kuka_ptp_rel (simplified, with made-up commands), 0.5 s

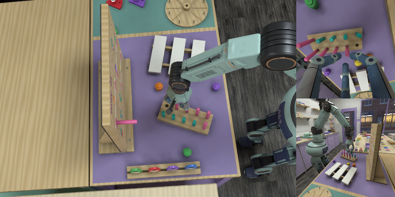R joints 11 36 99 2 39 48, 496 -101 128, -1 0 -100, 50 -86 0, 25, tips 0 -21 147, 18 10 147, -18 10 147. Torso joints 302. Base. Camera 573 342 1368, 3 -35 -94, -100 6 -6

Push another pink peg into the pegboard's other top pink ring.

PTP_REL {A1 0.10, A2 4.04, A3 -0.33, A4 0.98, A5 -3.87, A6 -0.47}
GRIP(17.3)
SET_thumb({thumb_x 0.0, thumb_y 3.2, thumb_z -0.1})
SET_index({index_x -2.2, index_y -1.1, index_z -0.1})
SET_middle({middle_x 2.3, middle_y -1.1, middle_z -0.1})
